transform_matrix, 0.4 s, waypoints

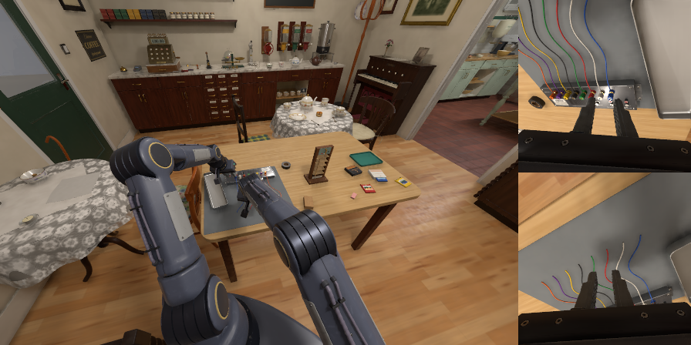R 482 313 824, 34 20 -92, -33 94 8, 21. L 557 476 870, 49 -1 -87, -35 91 -21, 26. Camera 47 43 1457, 66 35 -66, 47 -88 0
right matrix: -0.883 -0.329 0.336 0.482 -0.275 0.941 0.198 0.313 -0.381 0.082 -0.921 0.824; gripper: 0.021
left matrix: -0.801 -0.350 0.486 0.557 -0.407 0.913 -0.013 0.476 -0.439 -0.208 -0.874 0.870; gripper: 0.026

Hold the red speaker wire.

right matrix: -0.815 -0.420 0.399 0.497 -0.377 0.907 0.184 0.333 -0.439 0.000 -0.898 0.792; gripper: 0.014
left matrix: -0.780 -0.009 0.625 0.632 -0.008 1.000 0.003 0.469 -0.625 -0.003 -0.780 0.857; gripper: 0.023
